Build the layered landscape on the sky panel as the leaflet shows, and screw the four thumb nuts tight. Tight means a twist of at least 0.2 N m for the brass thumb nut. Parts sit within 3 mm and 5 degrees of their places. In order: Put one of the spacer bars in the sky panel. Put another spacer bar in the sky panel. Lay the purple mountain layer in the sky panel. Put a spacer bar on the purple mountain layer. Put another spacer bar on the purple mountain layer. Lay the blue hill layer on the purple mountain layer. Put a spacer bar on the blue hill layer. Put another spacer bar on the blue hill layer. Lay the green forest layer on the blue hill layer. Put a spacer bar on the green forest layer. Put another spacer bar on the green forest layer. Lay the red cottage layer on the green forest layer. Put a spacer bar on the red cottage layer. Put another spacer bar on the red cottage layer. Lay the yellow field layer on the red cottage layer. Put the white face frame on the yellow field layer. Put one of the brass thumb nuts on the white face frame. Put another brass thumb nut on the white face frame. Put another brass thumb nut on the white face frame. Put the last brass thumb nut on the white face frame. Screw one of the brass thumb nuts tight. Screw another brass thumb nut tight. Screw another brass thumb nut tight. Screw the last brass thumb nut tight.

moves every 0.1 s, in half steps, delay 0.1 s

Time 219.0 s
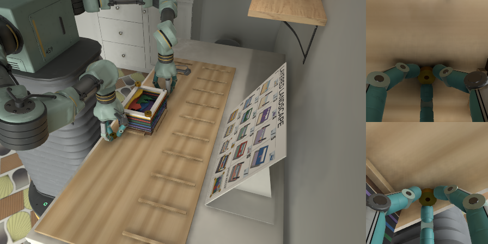C542 R441664420500600500403500478020t500483647i516509647m484509647e414596356 L484664484500600500523500403022t500518647i517490647m484490647e477587552

R500498500t500512494i486492492m515492492 Lt500490496i489506495m509506495
hold
Rt500511495 Lt500492497
hold
R497494500 L497494500501498498500
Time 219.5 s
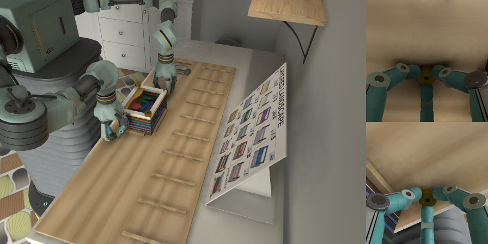C542 R441665420500600500403500478018t500483646i515508646m485509647e414596356 L484665484500600500523500403019t500516647i515490646m484491646e477587552

R497480500 L498482499501494498500
R497460500500498500500 L498468496500484500500
R499424502500492500500 L497450487500458500500
R499394504500482500500 L497440482500426500500
R501386508500450500500 L496434473500396500500
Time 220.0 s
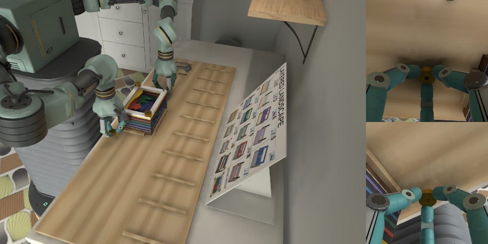C542 R441656420500600500403500475018t500483646i515508646m485509647e414590356 L484659483500600500539500408019t500516647i515490646m484491646e478585552

R503394513500416500500 L497434469500376500500i491507495m510506495
R505418517500386500500i486494493m514491492 L496436466500366500500t500491496i490508494m511506494
R505438519502370501500 L496438466500360500500t500489495i488509493m513507493
R506456521502362501500 L495442465500360500500
R506466521502358501500 L495444465500358500500i487508493
